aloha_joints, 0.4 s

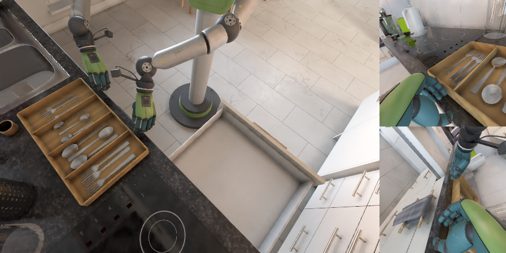R joints 70 58 -81 84 96 -37 -45, 639 -306 153, 28 -7 -96, 54 84 10, 32, tips 15 24 124, 22 70 126, 4 71 125, -12 71 121, -29 73 109. L joints 75 -10 -85 35 30 -60 109, 772 -83 162, 33 -30 -90, -78 -62 -7, 33, tips 15 -23 124, 22 -71 125, 4 -70 125, -13 -70 122, -28 -73 109. Camera 1019 185 801, -44 -9 -90, -32 95 6
[1.306, -0.180, -1.490, 0.617, 0.523, -1.051, 1.895, 0.34, 0.015, -0.023, 0.124, 0.022, -0.071, 0.125, 0.004, -0.070, 0.125, -0.013, -0.070, 0.122, -0.028, -0.073, 0.109, 1.213, 1.018, -1.416, 1.468, 1.683, -0.649, -0.790, 0.33, 0.015, 0.024, 0.124, 0.022, 0.070, 0.126, 0.004, 0.071, 0.125, -0.012, 0.071, 0.121, -0.029, 0.073, 0.109]

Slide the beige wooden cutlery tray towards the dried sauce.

[1.379, 0.001, -1.500, 1.014, 0.564, -1.265, 1.975, 0.34, 0.015, -0.023, 0.124, 0.021, -0.070, 0.125, 0.004, -0.071, 0.125, -0.013, -0.070, 0.122, -0.028, -0.073, 0.109, 1.327, 1.113, -1.447, 1.674, 1.596, -0.710, -0.592, 0.34, 0.015, 0.024, 0.124, 0.021, 0.070, 0.126, 0.004, 0.072, 0.125, -0.012, 0.071, 0.121, -0.028, 0.073, 0.109]
